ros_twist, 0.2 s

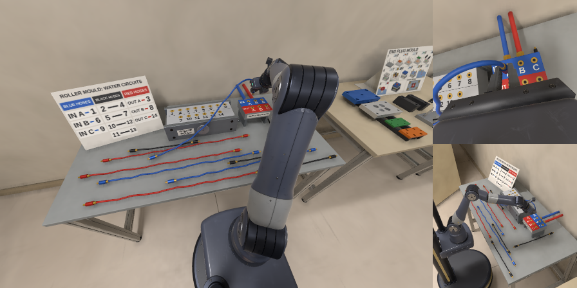R 687 -208 1008, 68 3 -73, 5 -100 0, 15. Base. Head -11 50. Camera 16 138 1425, 62 -13 -77, -20 -98 0

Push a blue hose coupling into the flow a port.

twist: {linear: {x: 0.114, y: 0.001, z: -0.119}, angular: {x: 0.01, y: -0.12, z: -0.13}}
gripper: {position: 0.000}
cmd_vel: {linear: {x: 0.000, y: 0.000}, angular: {z: 0.00}}
head: {pan: 0.00, tilt: 0.00}
